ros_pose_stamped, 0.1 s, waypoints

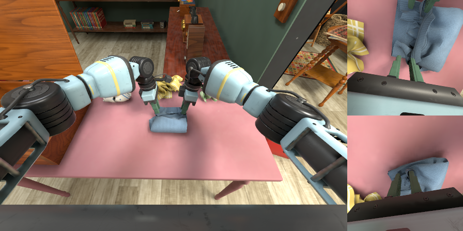R 608 -46 38, -13 21 -97, -99 0 14, 22. L 613 76 38, -12 -20 -97, -99 3 12, 22. Base. Head 0 52. Camera 184 0 536, 62 0 -79, 0 -100 0
right_pose: {position: {x: 0.6084, y: -0.0465, z: 0.0382}, orientation: {x: -0.697, y: 0.706, z: 0.123, w: 0.027}}
right_gripper: {position: 0.0215}
left_pose: {position: {x: 0.6131, y: 0.0764, z: 0.0375}, orientation: {x: 0.698, y: -0.707, z: 0.027, w: 0.114}}
left_gripper: {position: 0.0219}
base: {forward: 0.0000, left: 0.0000, turn_left: 0.000}
head: {pan: 0.000, tilt: 0.908}

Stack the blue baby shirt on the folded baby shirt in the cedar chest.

right_pose: {position: {x: 0.6148, y: -0.0455, z: 0.0373}, orientation: {x: -0.697, y: 0.708, z: 0.104, w: 0.046}}
left_pose: {position: {x: 0.6205, y: 0.0754, z: 0.0366}, orientation: {x: 0.700, y: -0.707, z: 0.046, w: 0.095}}
base: {forward: -0.0003, left: 0.0000, turn_left: 0.000}
head: {pan: -0.006, tilt: 0.907}
